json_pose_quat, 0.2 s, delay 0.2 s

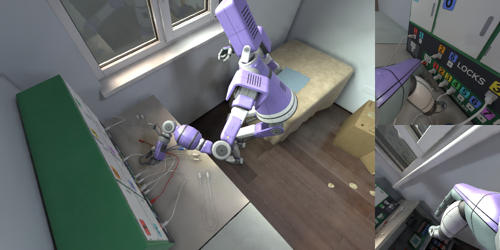R 278 -282 127, 22 91 -36, 97 -24 0, 13, tips 15 27 124, 15 66 125, 6 44 74, -10 41 66. L 513 596 99, 67 38 -64, 49 -87 0, 12, tips 15 -27 124, 15 -66 126, 6 -44 74, -10 -40 66. Base. Camera 135 865 1006, 22 -50 -84, -95 -29 -7
{"right": {"position": [0.278, -0.282, 0.127], "rotation": [0.350, -0.649, -0.507, -0.446], "gripper": 0.013, "thumb": [0.015, 0.027, 0.124], "index": [0.015, 0.066, 0.125], "middle": [0.006, 0.044, 0.074], "ring": [-0.010, 0.041, 0.066]}, "left": {"position": [0.513, 0.596, 0.099], "rotation": [0.109, -0.876, -0.228, -0.410], "gripper": 0.012, "thumb": [0.015, -0.027, 0.124], "index": [0.015, -0.066, 0.126], "middle": [0.006, -0.044, 0.074], "ring": [-0.010, -0.040, 0.066]}, "base": [0.000, 0.000, 0.000]}

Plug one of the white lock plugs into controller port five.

{"right": {"gripper": 0.012, "index": [0.015, 0.067, 0.125], "middle": [0.006, 0.043, 0.074]}, "left": {"position": [0.504, 0.549, 0.115], "rotation": [0.044, -0.900, -0.097, -0.422], "thumb": [0.016, -0.027, 0.125], "ring": [-0.010, -0.041, 0.066]}}
